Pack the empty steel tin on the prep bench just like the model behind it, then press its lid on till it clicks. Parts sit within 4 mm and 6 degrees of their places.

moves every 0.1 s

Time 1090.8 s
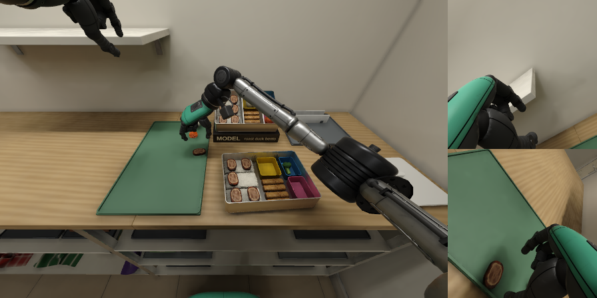C542 R476580352496598519401499484041t515509625i515585626m507544575r490540566l479539560e559554294 L444510343500582558503558419020t516478624i515428626m506457574r490460566l479461560e380519250 E500534

R505513499500499502500
R504520499
R501522500500500501500
R500525500
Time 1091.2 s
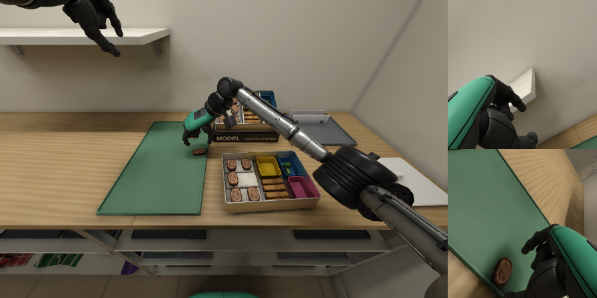C542 R477587351494598519401497483041t515509625i515585626m507544575r490540566l479539560e561559293 L444510343500582558503558419020t516478624i515428626m506457574r490460566l479461560e380519250 E500534

R500524500
R500519500
R500513500
R500507499
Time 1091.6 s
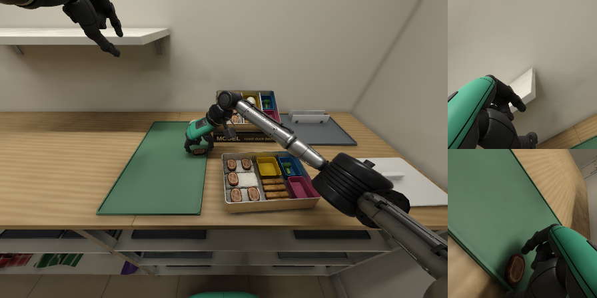C542 R477595351494598519401497483041t515509625i515585626m507544575r490540566l479539560e561562292 L444510343500582558503558419020t516478624i515428626m506457574r490460566l479461560e380519250 E500534

hold
R500500500
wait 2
Ri500499500
Rt500503500i500497500
hold
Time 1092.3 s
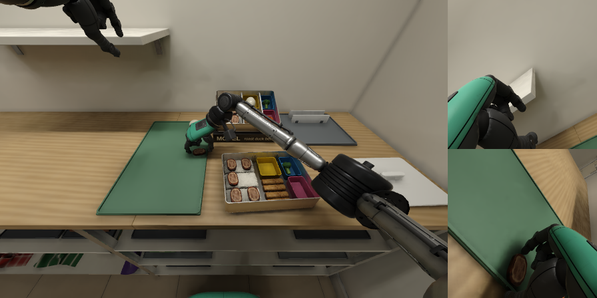C542 R477596351494598519401497483039t515510625i515584626m507544575r490540566l479539560e561563292 L444510343500582558503558419020t516478624i515428626m506457574r490460566l479461560e380519250 E500534

Ri500496500
Rt500502500i500496500
Rt500502500
Ri500496500
Rt500503500i500496500
Ri500495500
Rt501503500i501495500
Rt501498500i501494500
